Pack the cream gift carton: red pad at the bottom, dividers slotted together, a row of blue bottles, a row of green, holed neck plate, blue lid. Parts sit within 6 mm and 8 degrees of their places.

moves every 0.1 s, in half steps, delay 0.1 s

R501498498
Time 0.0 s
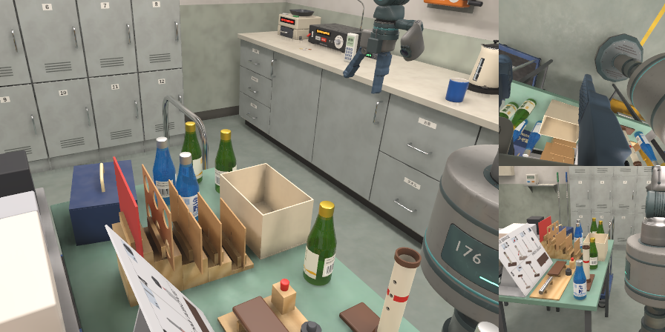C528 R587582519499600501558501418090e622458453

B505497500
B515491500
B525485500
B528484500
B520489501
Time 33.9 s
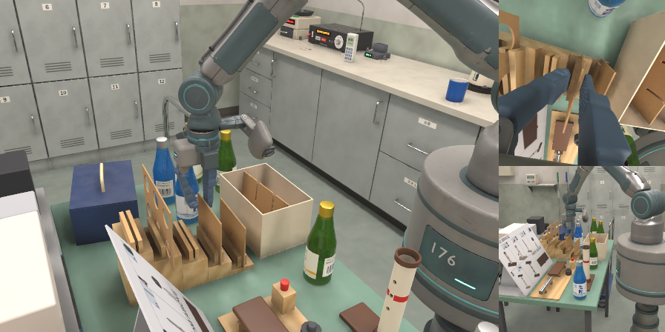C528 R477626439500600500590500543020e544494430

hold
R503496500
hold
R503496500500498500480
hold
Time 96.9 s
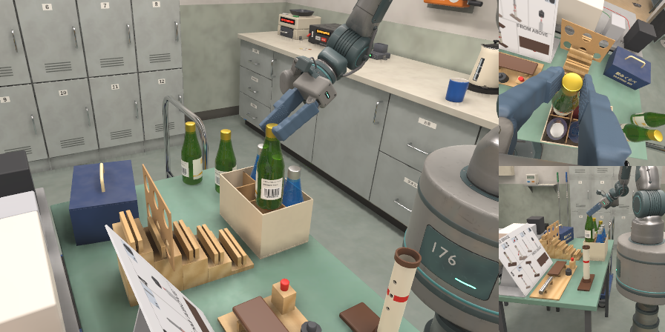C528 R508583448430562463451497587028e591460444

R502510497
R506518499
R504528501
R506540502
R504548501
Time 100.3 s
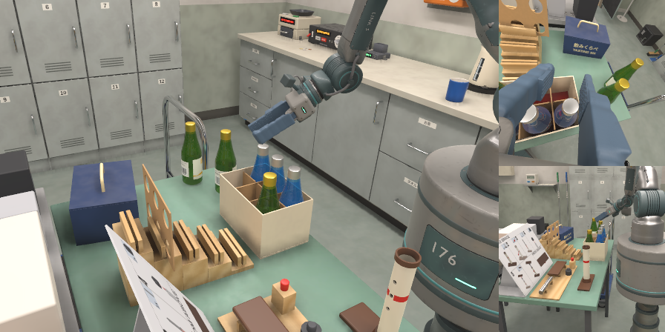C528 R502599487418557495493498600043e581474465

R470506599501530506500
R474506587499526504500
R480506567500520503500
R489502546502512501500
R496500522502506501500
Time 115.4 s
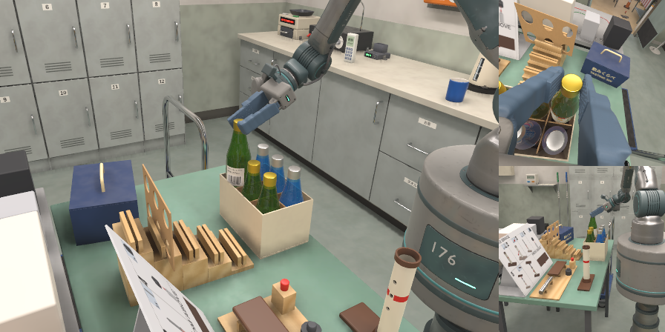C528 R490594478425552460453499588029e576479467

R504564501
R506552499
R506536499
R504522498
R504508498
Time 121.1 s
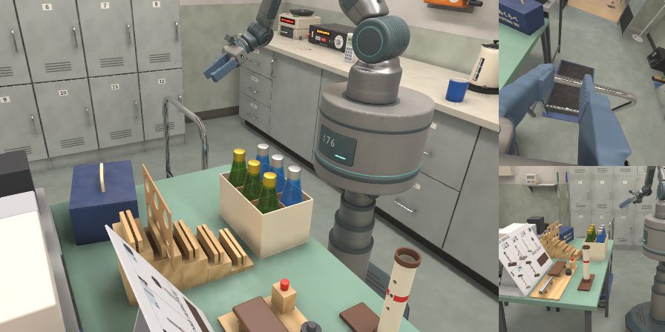C528 R463599612425553461454499589042e545482602

R500496473508486506500
R497494456512478507500
R496494448516474509500
R496492445516470512500
R495494442516468512500
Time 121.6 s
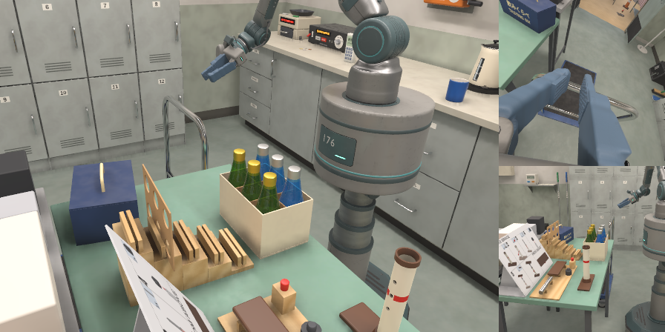C528 R462599604428554455442489581020e543482600

R497494443517468515500
R497492443517470515500
R497492443515470513500
R497492443514468515500
R496494445515468516500
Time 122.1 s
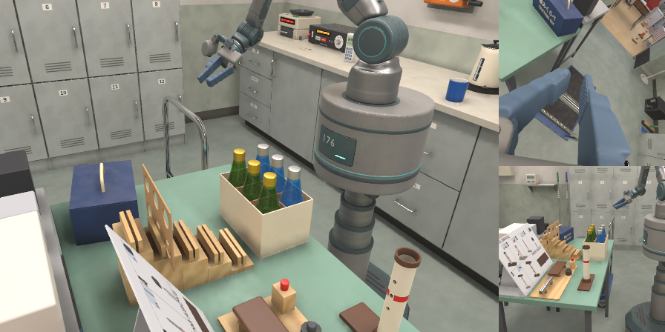C528 R461597589436553444424469557020e540481594

R496494448515470516500
R497494446513470517500
R497494446513468517500
R497494446513468517500
R497492446511470518500
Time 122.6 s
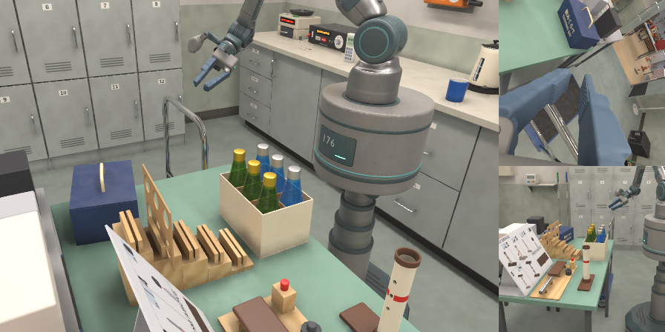C528 R459597574447553434417451528020e535482589

R499494447511470518500
R498494449511470518500
R496494448510470520500
R496494448510470520500
R498494449510470520500
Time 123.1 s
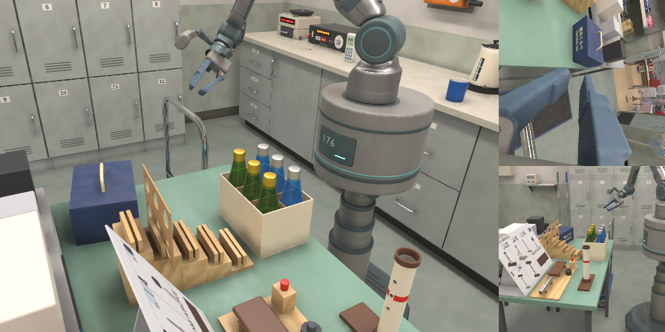C528 R457596560458553426423436498020e531482583

R498494449509468521500
R498494449509468521500
R498494449507470520500
R498494449507470520500
R497496450507470520500
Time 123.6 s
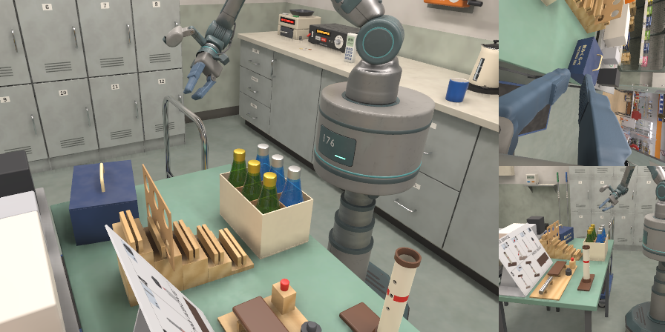C528 R456595546470553421441424472020e527483576

R498496452506470522500
R498494452506470522500
R499494450506470522500
R498496449505470524500
R497496450503470522500
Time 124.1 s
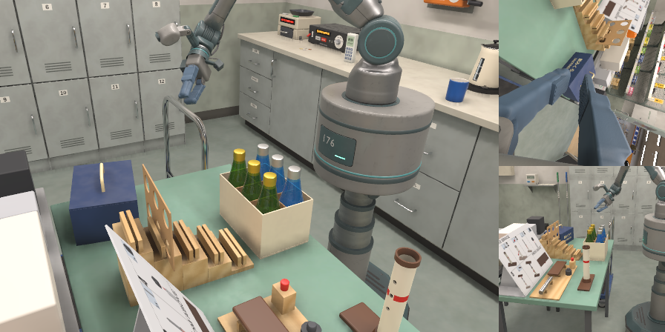C528 R454595532482554418468418453020e523485569

R497496450503472522500
R498496452503472522500
R498496452503470522500
R498494452503470522500
R497494450502470524500
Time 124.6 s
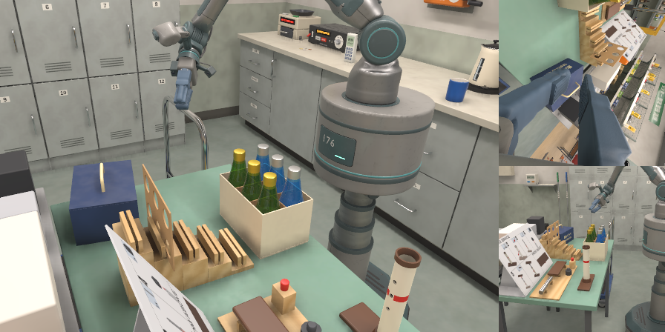C528 R453594519494555417500417445020e519487562

R498496452502470524500
R497498450502472524500
R497496450501472523500
R497496453501470523500
R497496453500470524500
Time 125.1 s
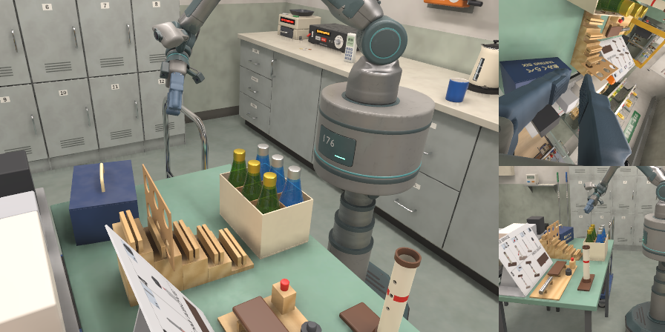C528 R451594505505557418534422448020e516490554

R498496452500470524500
R498496452500472524500
R497496450500472524500
R495496452498472523500
R495498452498472523500
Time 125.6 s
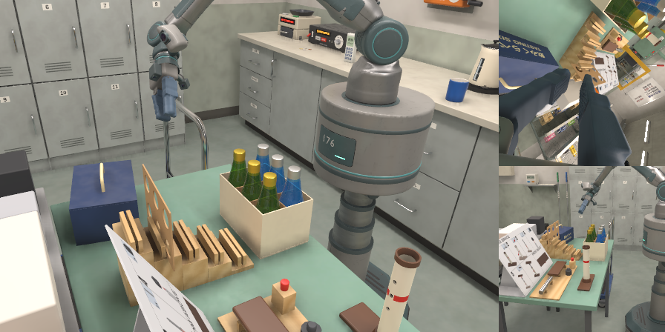C528 R450594492514559421563433461020e513493546

R498498452498470523500
R498496452498470523500
R497496450497472525500
R495498452497472525500
R495496452497472525500
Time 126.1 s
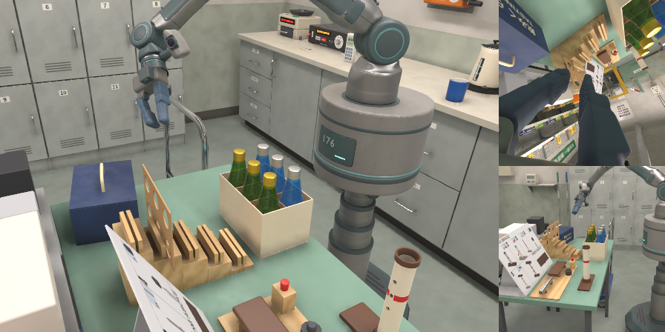C528 R448594479522562425584449483020e511498537

R497498450497472525500
R497498450497472525500
R497496450495472524500
R497496450495472524500
R494498451497472525500
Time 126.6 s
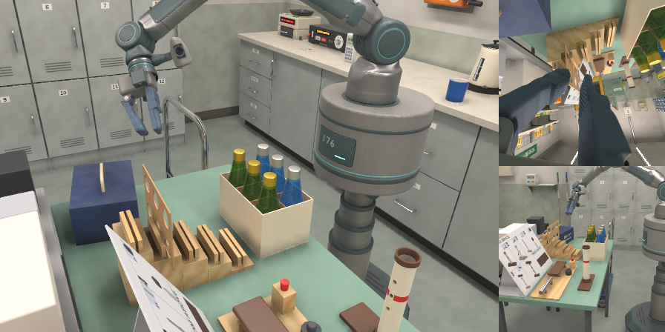C528 R446594466528565430595470509020e509503529

R495498449497472525500
R495498449495472524500
R495496452493474522500
R496496458495478521500
R499496467495484516500
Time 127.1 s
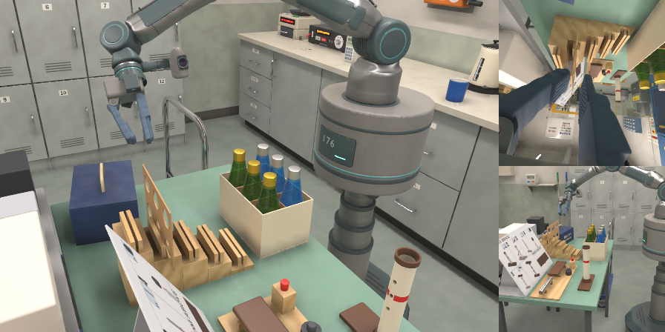C528 R444594452531569435593492535020e508509521

R501498478497488510500
R501498488498494506500
hold
hold
hold
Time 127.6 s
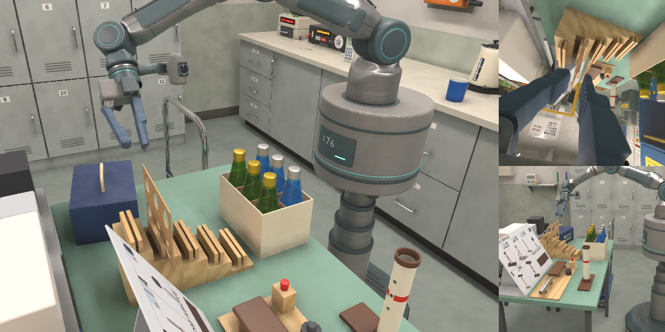C528 R444594447531570436590501544020e508512517

hold
hold
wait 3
R509512487
R516528475
R519540464
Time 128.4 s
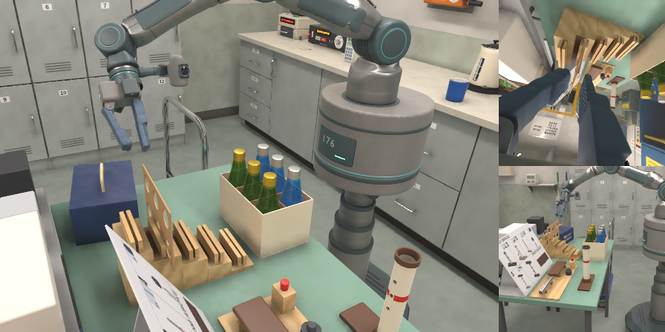C528 R444596445531570436590501544020e508512517

R518540461
R514530468
R508520476
R502508487
hold
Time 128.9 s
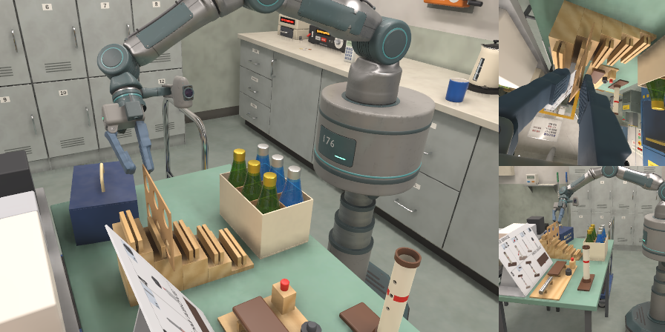C528 R447605437531570436590501544020e507518512

hold
hold
R504498501502502501480
hold
R503496500500500500500
hold
